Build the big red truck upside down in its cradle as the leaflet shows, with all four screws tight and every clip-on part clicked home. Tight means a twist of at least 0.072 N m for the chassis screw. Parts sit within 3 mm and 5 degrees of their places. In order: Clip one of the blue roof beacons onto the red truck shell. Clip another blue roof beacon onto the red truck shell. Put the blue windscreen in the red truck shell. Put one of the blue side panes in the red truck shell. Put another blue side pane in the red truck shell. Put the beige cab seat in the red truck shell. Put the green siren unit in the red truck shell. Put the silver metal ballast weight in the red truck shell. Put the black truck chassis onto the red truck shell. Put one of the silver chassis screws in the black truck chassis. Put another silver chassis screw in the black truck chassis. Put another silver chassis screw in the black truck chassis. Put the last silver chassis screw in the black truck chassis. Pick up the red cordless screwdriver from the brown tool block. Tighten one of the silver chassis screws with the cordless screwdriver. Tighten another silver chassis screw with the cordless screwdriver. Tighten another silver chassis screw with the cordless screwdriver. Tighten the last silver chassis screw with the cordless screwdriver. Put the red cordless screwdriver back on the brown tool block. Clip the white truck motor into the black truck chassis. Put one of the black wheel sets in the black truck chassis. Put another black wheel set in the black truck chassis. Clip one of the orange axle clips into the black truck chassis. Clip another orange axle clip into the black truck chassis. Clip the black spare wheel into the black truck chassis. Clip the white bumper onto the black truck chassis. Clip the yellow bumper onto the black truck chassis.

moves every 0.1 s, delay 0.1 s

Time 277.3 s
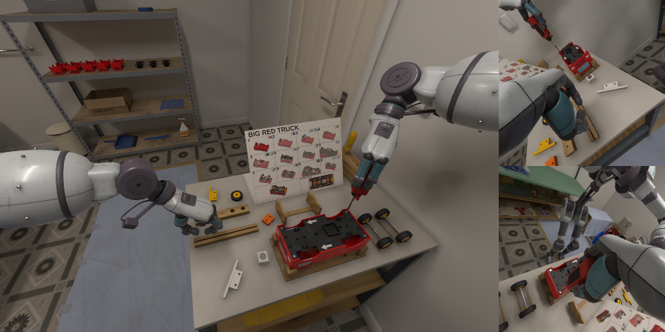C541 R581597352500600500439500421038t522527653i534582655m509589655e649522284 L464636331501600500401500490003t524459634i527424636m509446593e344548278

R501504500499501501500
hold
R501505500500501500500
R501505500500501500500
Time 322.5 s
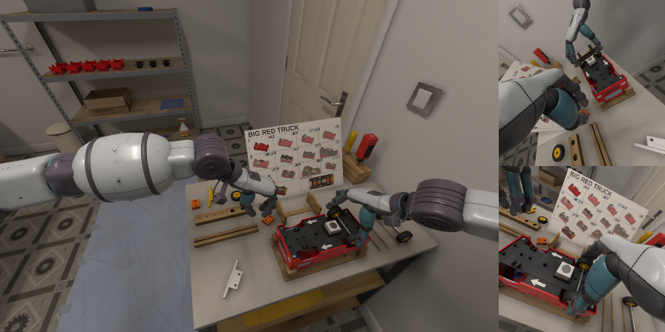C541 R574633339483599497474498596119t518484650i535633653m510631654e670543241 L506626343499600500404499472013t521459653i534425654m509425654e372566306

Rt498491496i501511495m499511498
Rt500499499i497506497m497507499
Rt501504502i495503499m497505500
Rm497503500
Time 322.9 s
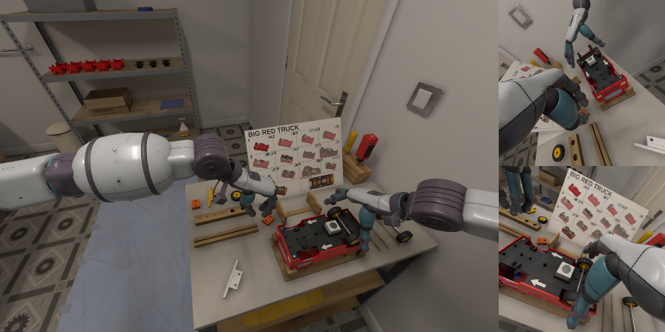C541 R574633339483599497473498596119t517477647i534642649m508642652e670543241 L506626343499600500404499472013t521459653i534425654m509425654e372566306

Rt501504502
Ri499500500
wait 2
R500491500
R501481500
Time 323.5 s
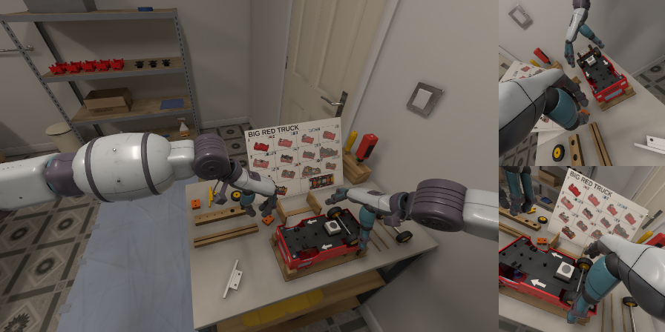C541 R574633339483599497473498596119t518481650i532641649m506643652e670543241 L506626343499600500404499472013t521459653i534425654m509425654e372566306

R503471501500501499500
R508469502500500498500
R525476506501500496500
R543490509502500493500
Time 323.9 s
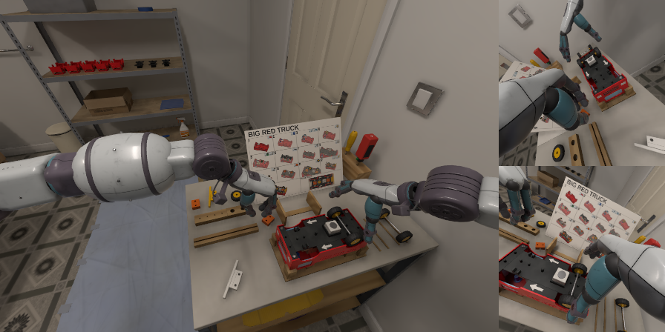C541 R577621340485599498474498596119t518481650i532641649m506643652e671541235 L507626343500600500404499472013t521459653i534425654m509425654e372566306

R556503512503499490500
R561512514503499489500
R561519514503500489500
R559523514503500489500
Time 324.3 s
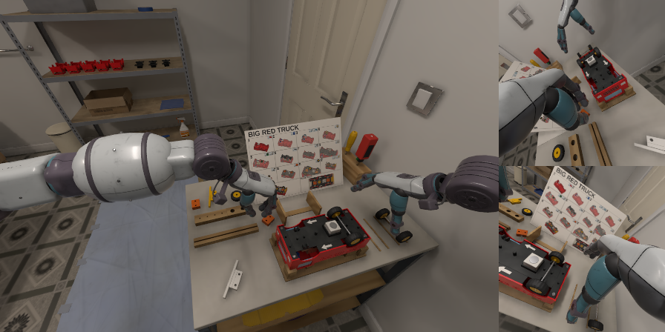C541 R600623346499600502473498596119t518481650i532641649m506643652e672542227 L506626343499600500404499472013t521459653i534425654m509425654e372566306

R553526512503500490500
R546526510503500491500
R534523507502500493500
R523519505501500495500
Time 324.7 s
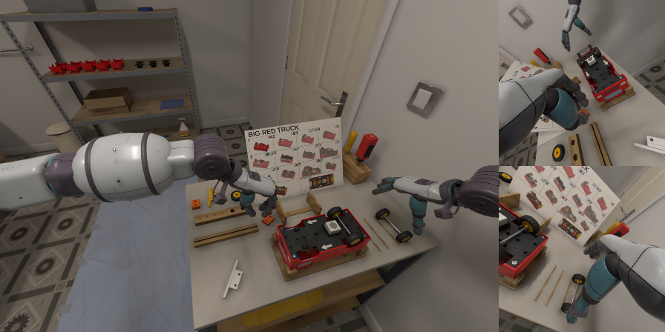C541 R622634351512599506472498596119t518481650i532641649m506643652e672544226 L506626343499600500404499472013t521459653i534425654m509425654e372566306

R514515504501500497500
R508512502501500498500
R505509501
R502507500
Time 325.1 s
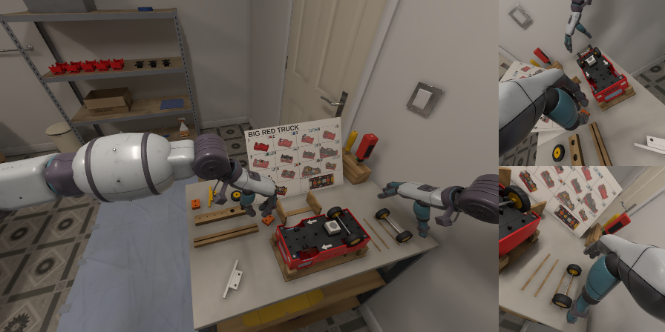C541 R628640352516599507472498596119t518481650i532641649m506643652e672544227 L506626343499600500404499472013t521459653i534425654m509425654e372566306

R501506500
R501504500
hold
hold
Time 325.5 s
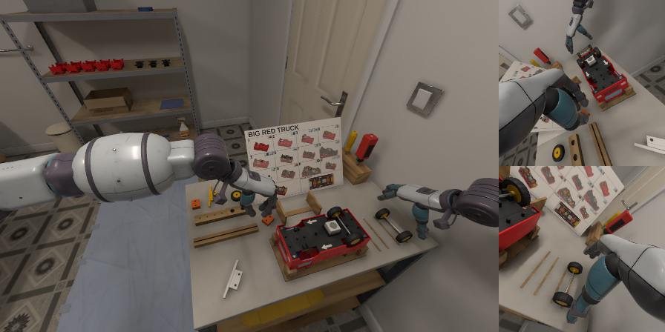C541 R628642352516599507472498596119t518481650i532641649m506643652e672544228 L506626343499600500404499472013t521459653i534425654m509425654e372566306

R500500500
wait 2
R500505500
R500511500
R500516500
R500518500
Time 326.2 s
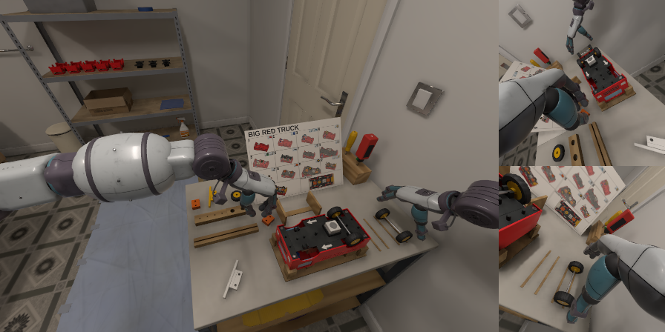C541 R628645352516599507472498596119t518481650i532641649m506643652e672545230 L507626343499600500404499472013t521459653i534425654m509425654e372566306

R499517500
R500513500500500499500
R500510500
R500508500
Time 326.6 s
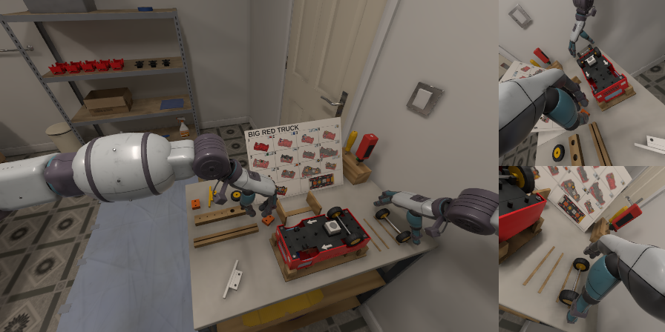C541 R628651352516598507472498596119t518481650i532641649m506643652e672546232 L506626343499600500404499472013t521459653i534425654m509425654e372566306

hold
R500502500
hold
hold
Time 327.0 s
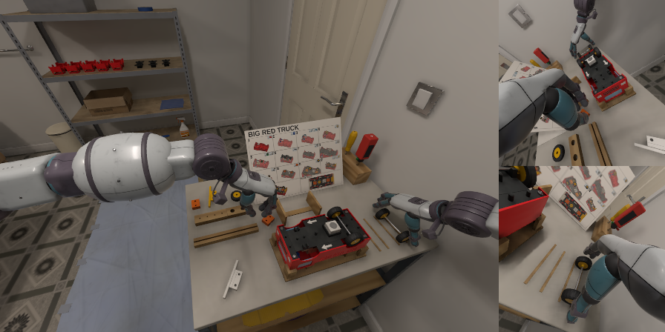C541 R628653352516598507472498596119t518481650i532641649m506643652e671546233 L507626343499600500404499472013t521459653i534425654m509425654e372566306

Rt503512504i502488505m503485502
Rt503515503i502484505m503482502
Rt503513503
Rt501505501i500496501
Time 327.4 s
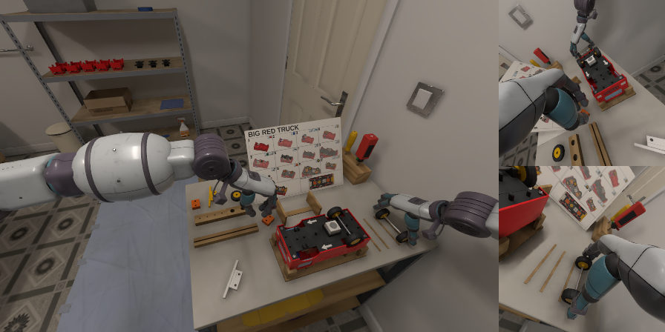C541 R628653352517598507472498596116t520492653i533628654m509629654e672546233 L507626343499600500404499472013t521459653i534425654m509425654e372566306

Rt501500501m500495500
Rt500511502i500492502m500495501
Rt500521503i500486503m500491501
Rt500530502i499484503m500488501
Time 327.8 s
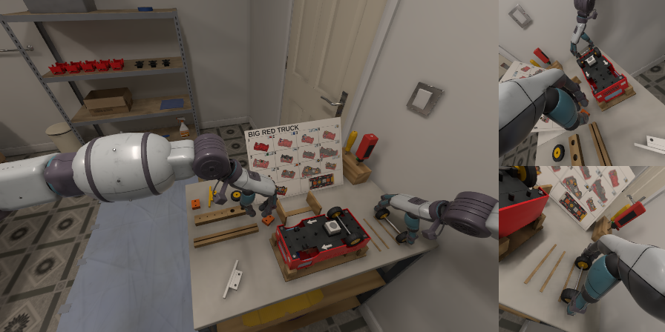C541 R628653352517598507472498596114t521492653i534627654m509626654e672546233 L506626343499600500404499472013t521459653i534425654m509425654e372566306

Ri499485503
Rm500487501
hold
hold
R500491500
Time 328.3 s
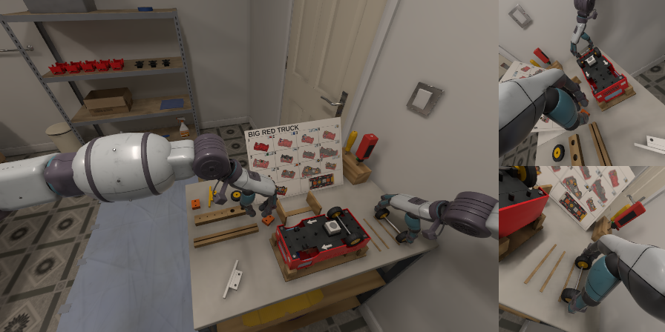C541 R628653352516598507472498596111t521494653i534626654m509626654e672546233 L506626343499600500404499472013t521459653i534425654m509425654e372566306

R499481500500499500500
R496469499500496500500
R491464497500491500500
R482463495500482500500
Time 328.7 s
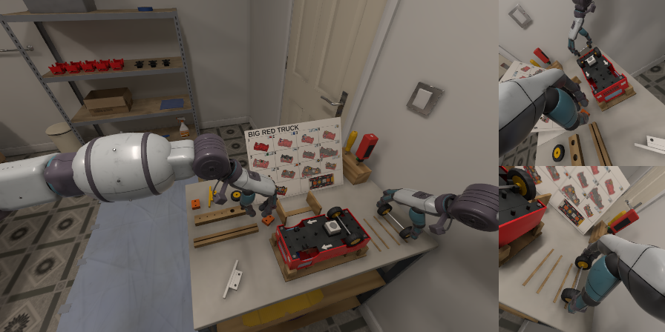C541 R626642352516598508466498594111t521494653i534626654m509626655e672545228 L506626343500600500404499472013t521459653i534425654m509425654e372566306

R474467494499474500500
R470471493499470501500
R469476492499468501500
R468480492499467501500
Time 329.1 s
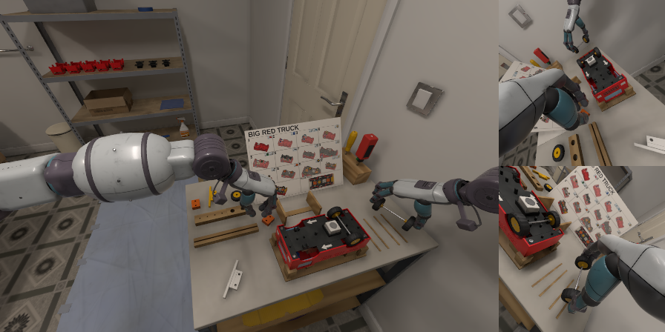C541 R615630349512598514431499573111t521494653i534626654m509626655e672543226 L506626343500600500404499472013t521459653i534425654m509425654e372566306

R466482492499466501500
R466484492499466501500
R466486492499466501500t502526503e497495526
R466488492499466501500
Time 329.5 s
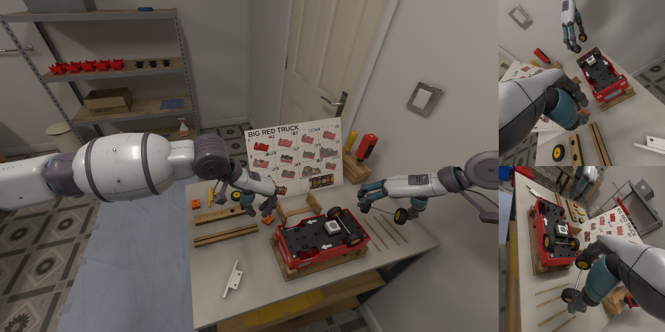C541 R601623345504598518405498532111t521494653i534626654m509626655e672542233 L506626343499600500404499472013t521459653i534425654m509425654e372566306

R467487493499466501500
R466490492499465500500
R466490493499465500500
R466492493498466500500e488497543
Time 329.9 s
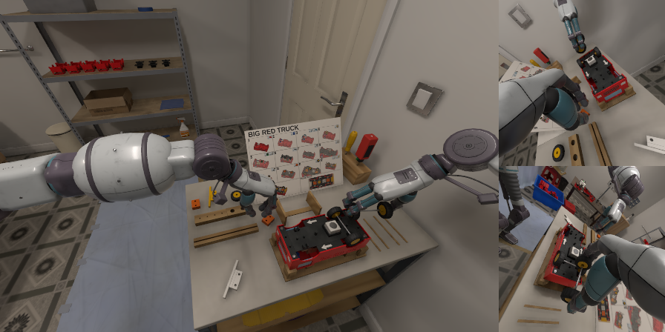C541 R586618342495598518402498482112t521494653i534626654m509625655e669542246 L506626343499600500404499472013t521459653i534425654m509425654e372566306

R466492493498466500500e486495545
R465493493499466500500e483495547
R465495492499466499500e481496547
R465494493499465499500e478496548
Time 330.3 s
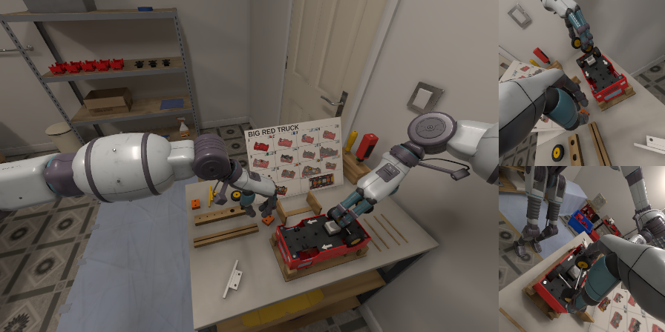C541 R572614338487598513422498438112t521494653i534626654m509625655e662539264 L506626343499600500404499472013t521459653i534425654m509425654e372566306

R466496493499465499500e474497550
R465497493499466500500e472498548
R465499493499466500500e470498547
R465500493499466499500e467498547
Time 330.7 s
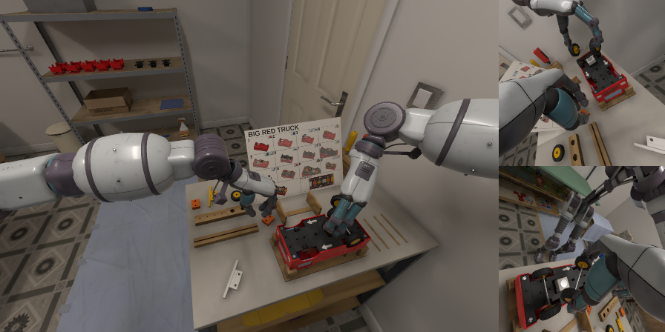C541 R558613335482598506461498408112t521494653i534626654m509625655e651539283 L506626343499600500404499472013t521459653i534425654m509425654e372566306

R465503492499466499500e463499547
R465505493500466499500e462500544
R465509493500466499500e460501542
R472515494500473499500e465505534
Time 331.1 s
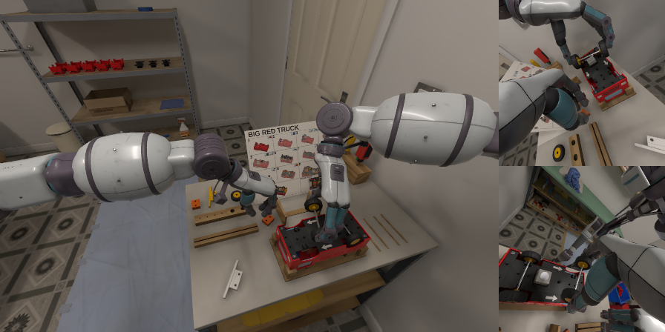C541 R544615331483598496510498401112t521494653i534626654m509625655e636539302 L506626343499600500404499472013t521459653i534425654m509425654e372566306

R481519496500482500500e476508522
R491521497500491500500e486509512
R497518498
R500512500
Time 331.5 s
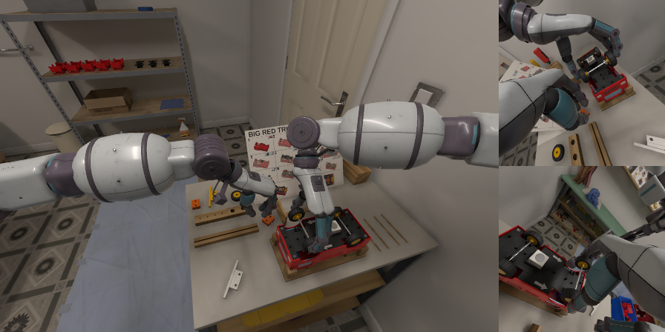C541 R538623330484598493527498404112t521494653i534626654m509625655e629542308 L507626343499600500404499472013t521459653i534425654m509425654e372566306

R501509500500500500500
R500506500
R500505500
R500503500
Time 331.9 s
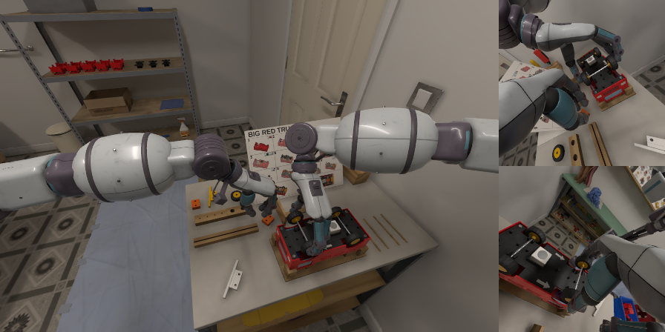C541 R539626330484598493527498404112t521494653i534626654m509625655e629544308 L507626343499600500404499472013t521459653i534425654m509425654e372566306

hold
hold
R500503500t500527502
R500507500499501499500
R501508500
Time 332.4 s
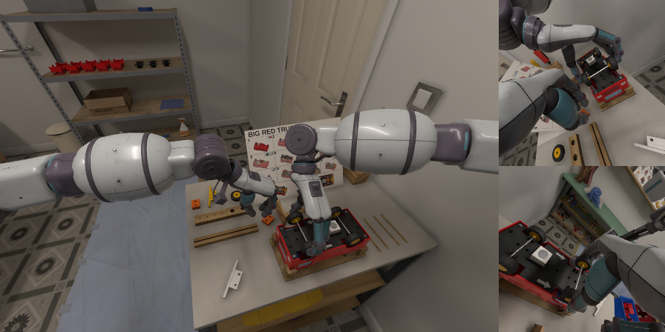C541 R539627330484598493527498404111t521494653i534626654m509625655e628545308 L506626343499600500404499472013t521459653i534425654m509425654e372566306

R501506501499500500500
R500505500
R500504499
R500503500
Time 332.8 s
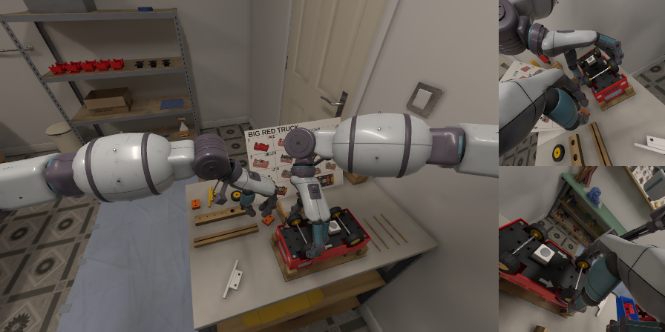C541 R539630330484598492527496404111t521494653i534626654m509626655e628546308 L506626343499600500404499472013t521459653i534425654m509425654e372566306

R500501500
hold
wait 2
R500501500
R500503500
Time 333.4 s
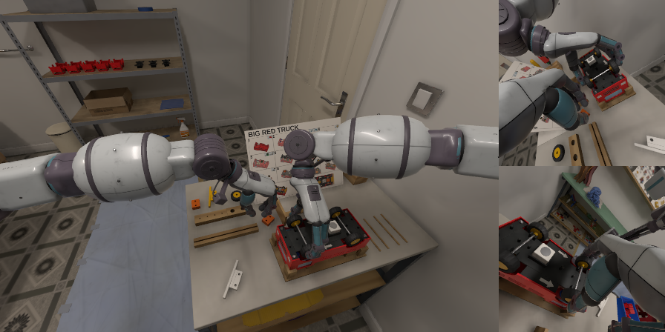C541 R539631330484598492527496404111t521494653i534626654m509626655e628547308 L506626343499600500404499472013t521459653i534425654m509425654e372566306

R500505500
R500505500e498499502
R500505500
R500504500
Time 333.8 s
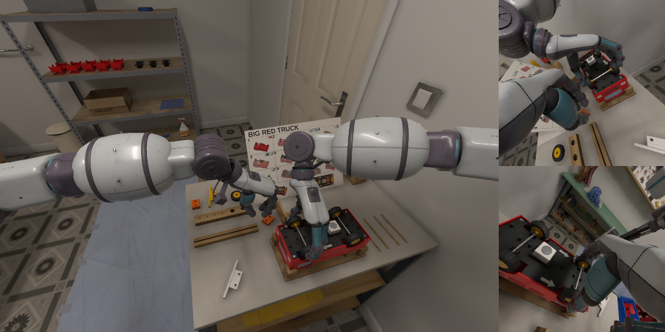C541 R539632330484598492527496404111t520494653i534626654m509626655e627547309 L506626343499600500404499472013t521459653i534425654m509425654e372566306

R500504500
R500504500
R500500500
hold
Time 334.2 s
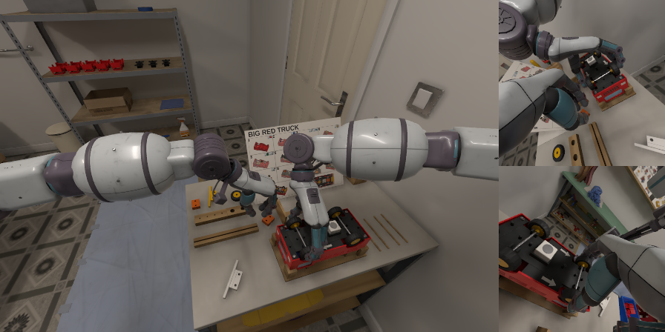C541 R539633330484598492527497404111t520494653i534626654m509626655e627547309 L506626343499600500404499472013t521459653i534425654m509425654e372566307

hold
hold
hold
Rt502526503i499484503
Rt499507502i500504499m500507500
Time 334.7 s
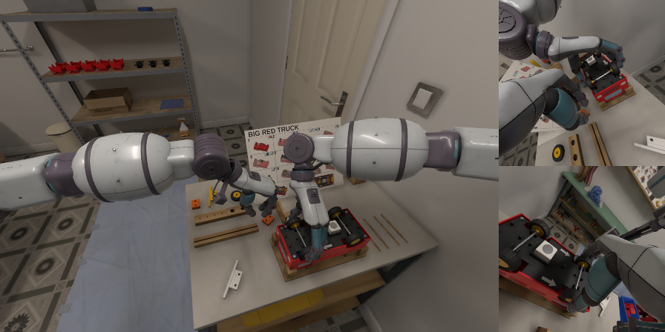C541 R539633330484598492527497404111t520494653i534626654m509626655e627547309 L506626343499600500404499472013t521459653i534425654m509425654e372566306

Rt497494499i502512496m501513498
Rt497497500i502512496m501513498
Rt497495499i503512495m501513497
Rt498491497i500509496m499508499
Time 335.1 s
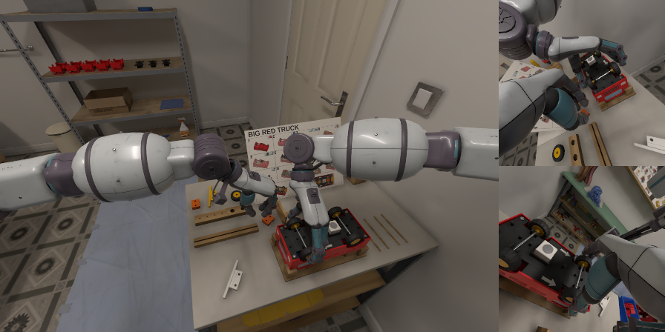C541 R539633330484598492527496404119t517490652i536639650m510640653e627547309 L506626343499600500404499472013t521459653i534425654m509425654e372566306

Rt500488496i497503499m497505500
Rt501491497i496498501m497500501
Rt501496499i496497502m497499501
Rt501500500
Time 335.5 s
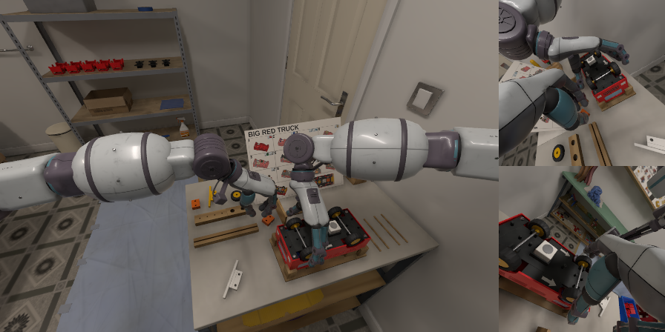C541 R539633330484598492527496404119t517480649i533642649m507644653e627547309 L506626343499600500404499472013t521459653i534425654m509425654e372566306

hold
hold
hold
Rt500501500 Lt500504501i500494502m500502499
Lt500518503i498478504m499513487
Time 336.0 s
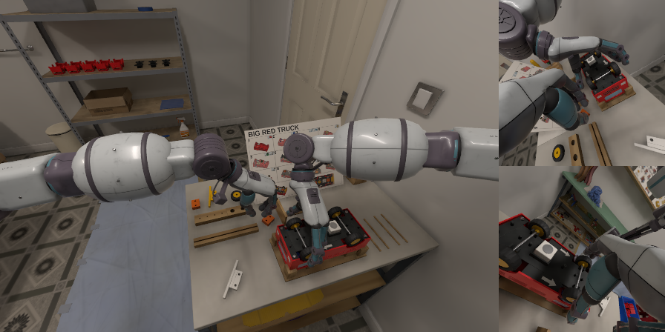C541 R539633330484598492527496404119t518480649i531640650m506644653e627547309 L506626343499600500404499472014t521459653i534424655m509426654e372566306

Rt500501501 Lt500534503i493460502m498522464
Rt500502501 Lt500547499i490456498m499518451
Rt500502501 Lt501537497i492467495m500506454
Rt500499500 Lt501524496i494483496m502499474
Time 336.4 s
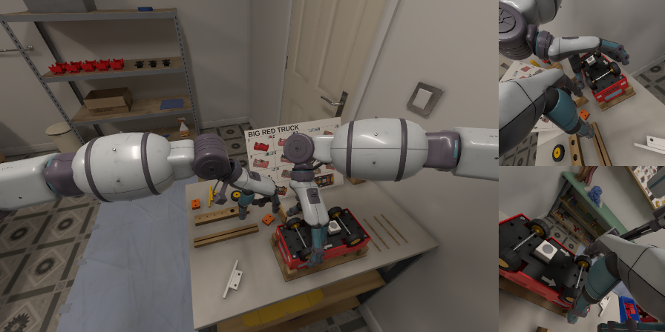C541 R539633330484598492527496404119t518482650i531640650m506644653e627547309 L506626343499600500404499472072t521504654i525377655m507447604e372566306

Rt500499500
Lt500503499
L499500501t499496501i499501500m500500499
R500493500 L489502507497500499500t499493501i499504501
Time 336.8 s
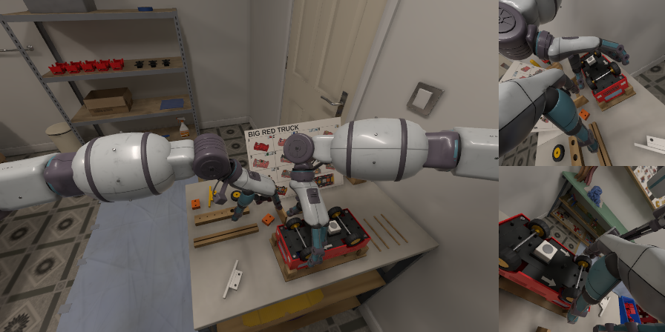C541 R539633330484598492527496404119t518481650i531640650m506644653e627547309 L506626343499600500404499472083t522512652i522373654m509446593e372566306

R500485500 L476505517493500498500t499490501i499507501
R501476501t500499500 L462510527489500497500t500490500i500508500
R504471502500502499500e506485496 L452513534487500496500t500489500i500508499
R516470506500505499500e512482490 L447515537485500496500t500489500i500506499
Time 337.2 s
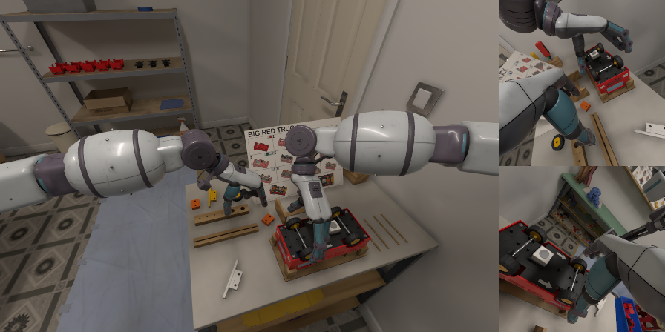C541 R540624330484599493526497403119t518481650i531640650m506644653e629543308 L492629353503599486404499472063t521500653i522385656m508446593e366567301

R529472511501509498500e522483481 L447516538485500496500t500489500i500506499
R542475514501513497500e525486476 L448517538485500496500t500489500i500508500
R550479516501515496500e527489473 L449520536485500496500t500489500i500510500
R553481519501516496500e526490472 L449520537485501496500t500490500i500511500
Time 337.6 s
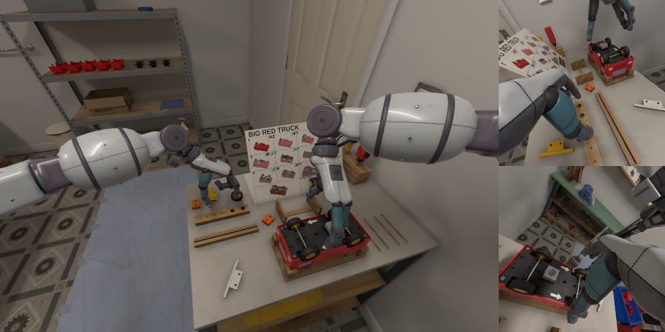C541 R555613336487599497509498400119t518481650i531640650m506644653e639537298 L470636367510593465404500472046t521486653i522394655m508446593e365571299

R553485519500517495500e523493474 L449523536485501497500t500490500i500511500
R554488520500517495500e519494477 L455522532487500497500t500492500i500511500
R555492520500517495500e517496478 L463522526489500498500t500501500i500502500
R555496519500517495500e514498481 L473518519492501499500t500503500i500501500
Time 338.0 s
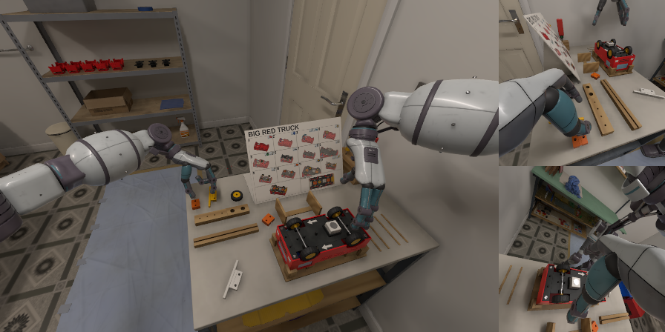C541 R578608344493600499484498401119t518481650i531640650m506644653e648534287 L451645379516584448404501472030t521477653i522406655m508446593e374577304

R554499519501517494500e512499483 L482514514494501500500t501500500i500502500
R545509515500514495500e508503489 L488513509t500496500i500504500
R532516512500509496500 L492512506498500501500t500495500i500504500
R517514507500505498500 L495509504i500504500m500500499
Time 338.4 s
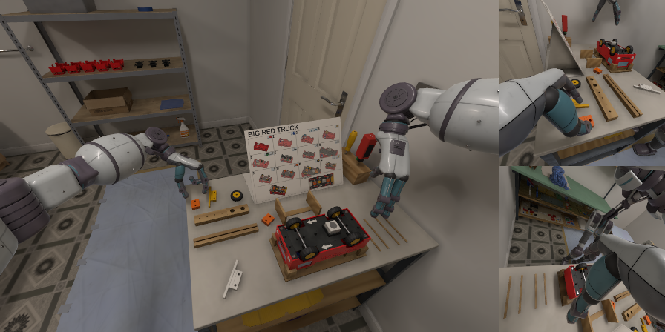C541 R597611351499600500464499407119t518481650i531640650m506644653e652535283 L445650384517581443404501472029t521477653i522408655m508446593e380580308

L498507502499501501500t500500499i500501500m500499500
L498504501t500499500
R499500499 L500504500m500500501
L500503500
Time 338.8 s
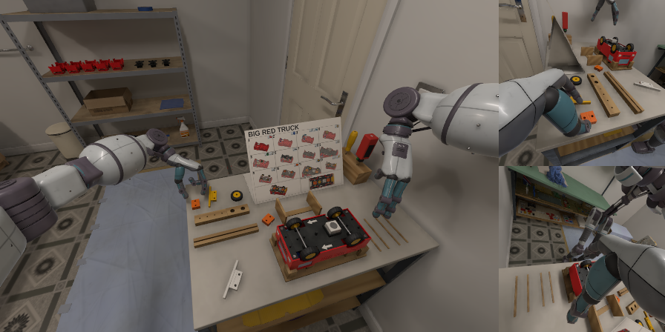C541 R599612352500600500463500407119t518481650i531640650m506644653e652536283 L444652384516580442404500473027t521475653i522409655m509445593e382581309

hold
hold
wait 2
L500501499
L499503499
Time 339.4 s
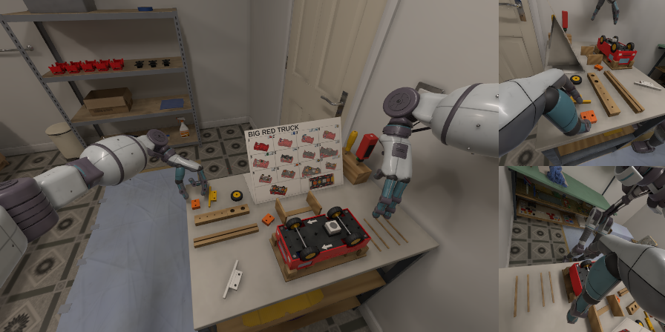C541 R599612352500600500463500407119t518481650i531640650m506644653e652536282 L444653384516580443404500473027t521475653i522409655m509446593e382581309

L499505498
L499505498500499500500
L499505498
L498504499
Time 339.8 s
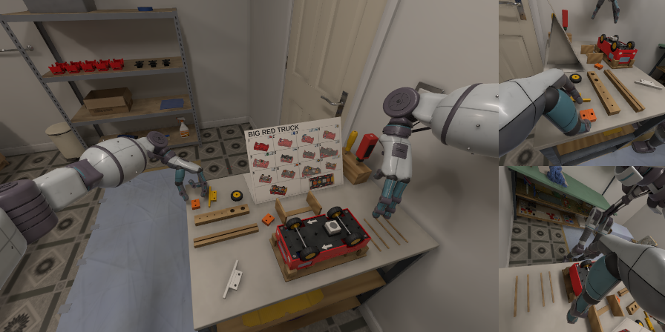C541 R599612352500600500463500407119t518481650i531640650m506644653e652536282 L444655384516580443404500472027t521475653i522409655m509446593e381582308

L499505499
L500505500
L500505500
L500505500
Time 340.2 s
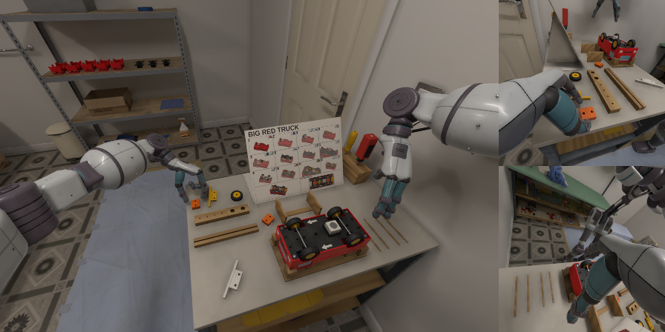C541 R599612352500600500463500407119t518481650i531640650m506644653e652536282 L444657383516580443404500472027t521475653i522409655m509446593e382583308

L500505499
L500505500
L500505500
L500505500
